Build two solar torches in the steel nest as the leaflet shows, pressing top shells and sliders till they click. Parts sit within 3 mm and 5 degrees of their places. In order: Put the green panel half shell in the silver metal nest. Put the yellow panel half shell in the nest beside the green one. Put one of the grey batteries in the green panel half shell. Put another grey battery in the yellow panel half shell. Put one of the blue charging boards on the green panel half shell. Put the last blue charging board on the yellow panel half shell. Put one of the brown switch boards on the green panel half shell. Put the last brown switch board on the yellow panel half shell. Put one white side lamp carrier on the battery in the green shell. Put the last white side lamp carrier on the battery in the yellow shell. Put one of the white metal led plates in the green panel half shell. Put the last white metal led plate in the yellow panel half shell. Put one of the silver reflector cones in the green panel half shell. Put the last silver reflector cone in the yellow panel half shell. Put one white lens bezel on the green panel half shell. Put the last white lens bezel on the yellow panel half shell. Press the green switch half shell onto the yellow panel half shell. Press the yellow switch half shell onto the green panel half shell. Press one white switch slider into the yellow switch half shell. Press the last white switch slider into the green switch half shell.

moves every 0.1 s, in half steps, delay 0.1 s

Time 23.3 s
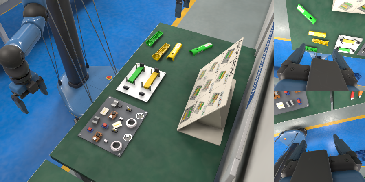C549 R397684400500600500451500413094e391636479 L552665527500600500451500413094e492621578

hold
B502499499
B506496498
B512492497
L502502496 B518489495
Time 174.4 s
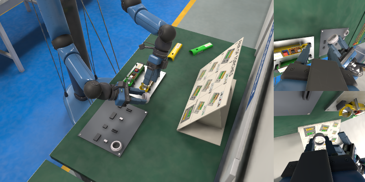C549 R504708425591538515490486599038e409675483 L510703442470586460454450427061e489657535

R504494506504506487500 L512486484496442522500
R501496503502502496500 L513486482496442522500
L511488477496444522500
L508494475494446522500
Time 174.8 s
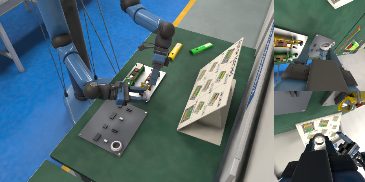C549 R505706426595529512492483598038e407675485 L513700438478580444504443418061e487661540

L501508471497458516500
L493522468499474511500
L488528465497488505500
L482532469499496502500
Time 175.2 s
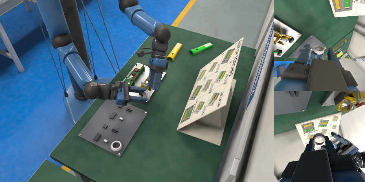C549 R505706426595530512492484598038e407675485 L512704431484576438528443423061e485660538

L483530472
L485526475
L491516487
hold
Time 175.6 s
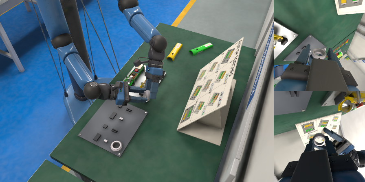C549 R505706426595530512492483598038e407675485 L509709425484577438528443423061e485658534

hold
hold
L500500500
L500500500500500500482
hold
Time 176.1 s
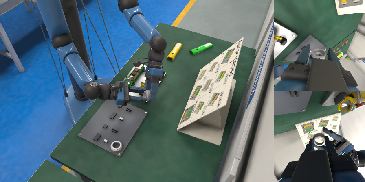C549 R505706426595530512492484598038e407675485 L509709425484577438528443423061e485658534

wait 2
R500500500
hold
L500500500500500500494
hold
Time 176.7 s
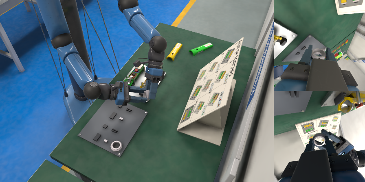C549 R505706426595530512492483598038e407675485 L509709425484576438528443423047e485658534

hold
R500498500500500500514
hold
hold
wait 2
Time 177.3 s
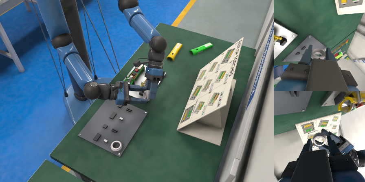C549 R505706426595530512492483598052e407675485 L509709425484577438528443423047e485658534

hold
R487496498
R465490494499500502500
R452494479494496513500 L494500504500508496500
R454506457488490530500 L485500513501524489500
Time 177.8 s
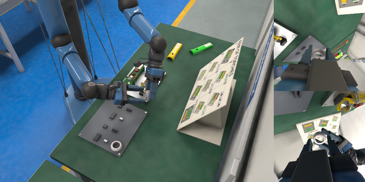C549 R501705425594530512492484598052e406675486 L509709425484577438528443423047e485658534

R459516438485488544500 L477502520503538486500
R461522430484486550500 L473504523504550482500
R463524426483486552500 L470504525504556478500
R463522426481486553500 L469504527504556478500
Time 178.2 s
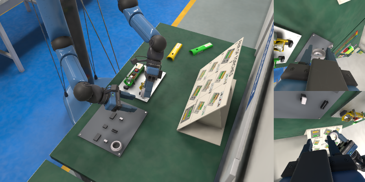C549 R491709411577562516486492599052e412673472 L504710430475580446494443418047e484658534

R461520430481486553500 L468504529506556478500
R461518430483486554500 L468502529504558478500
R459518429481486553500 L471502528504558478500
R458516426482484551500 L473504529504556478500
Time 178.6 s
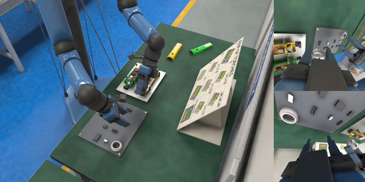C549 R482714395545589512477498597052e421666457 L497711436469587461450450429047e483657532

R460518427482486551500 L473504529504556478500
R461520430483488549500 L471504528506558478500
R467526444485490539500 L473504529506556478500
R481534466490492524500 L473504527504556478500
